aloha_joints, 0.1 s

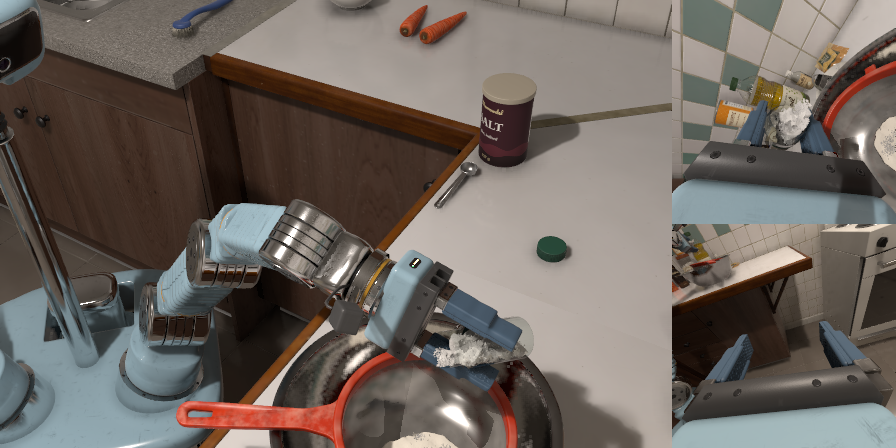R joints 0 -38 -18 119 42 60 106, 337 -281 935, 73 64 -26, 64 -76 -10, 94. L joints 4 24 0 29 120 -55 -45, 614 568 1099, 65 71 -25, 2 -35 -94, 46. Torso joints 244. Camera 1061 351 1681, -76 12 -64, 20 98 -5
[0.078, 0.423, 0.006, 0.512, 2.101, -0.958, -0.782, 0.49, 0.001, -0.661, -0.309, 2.083, 0.731, 1.046, 1.853, 1.00, 0.244]

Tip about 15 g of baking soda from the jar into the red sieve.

[0.075, 0.402, -0.045, 0.629, 1.992, -0.835, -0.750, 0.38, 0.001, -0.661, -0.309, 2.083, 0.731, 1.046, 1.853, 1.00, 0.244]
